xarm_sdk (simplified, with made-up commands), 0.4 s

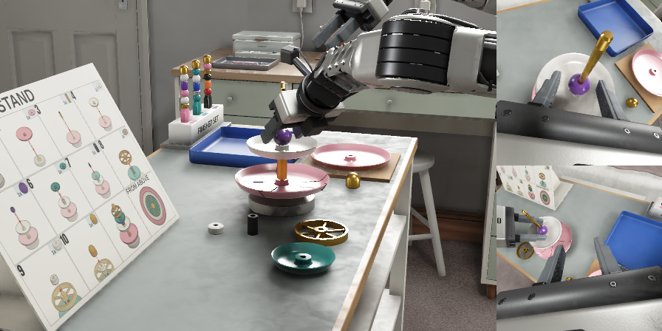R 505 -296 270, 64 42 -64, 55 -83 0, 46. L 555 -102 136, 50 -58 -64, -75 -66 1, 56. Base. Camera 352 1195 484, 19 -94 -30, -98 -20 0
right.set_servo_cartesian([505.4, -296.2, 270.2, 180.0, -50.1, 33.4])
right.set_gripper_position(352)
left.set_servo_cartesian([555.2, -102.2, 136.2, 179.6, -50.1, -48.6])
left.set_gripper_position(432)
base.move(0.0, 0.0, 0.0)

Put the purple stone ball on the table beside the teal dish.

right.set_servo_cartesian([505.2, -296.3, 270.2, 180.0, -50.1, 33.4])
left.set_servo_cartesian([555.1, -102.1, 136.3, 179.6, -50.1, -48.6])
left.set_gripper_position(169)
base.move(-0.2, 0.0, 0.0)
